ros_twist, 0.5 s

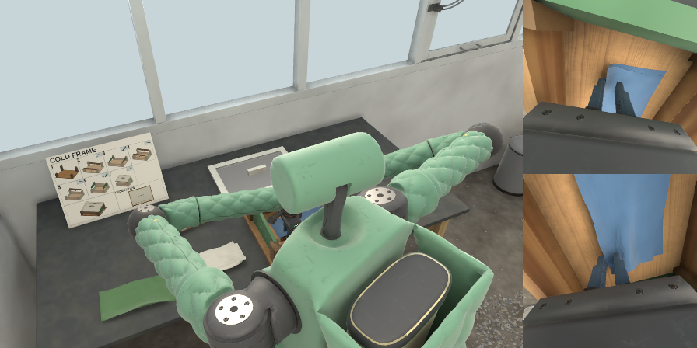R 409 -472 42, 10 -3 -99, 94 -33 11, 15. L 469 -301 41, 10 -4 -99, 94 -33 10, 20. Base. Camera -295 489 1235, 58 -51 -63, -67 -74 -3

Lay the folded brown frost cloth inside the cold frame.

right_twist: {linear: {x: -0.006, y: 0.003, z: 0.050}, angular: {x: 0.04, y: 0.13, z: 0.00}}
right_gripper: {position: 0.030}
left_twist: {linear: {x: -0.007, y: 0.002, z: 0.050}, angular: {x: 0.05, y: 0.12, z: 0.00}}
left_gripper: {position: 0.030}
cmd_vel: {linear: {x: 0.000, y: 0.000}, angular: {z: 0.000}}
